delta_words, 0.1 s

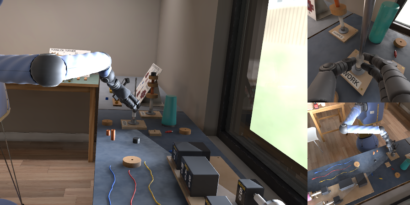R -83 422 1695, 51 71 49, 69 0 -73, 11, tips 0 -17 176, 15 17 178, -15 17 177. Base. Camera 529, 2 22 97, 100 -7 0

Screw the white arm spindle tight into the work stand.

R left 1 down 1 away 2 cw 8 close 11t500516493i500485494m500488495 B500500500
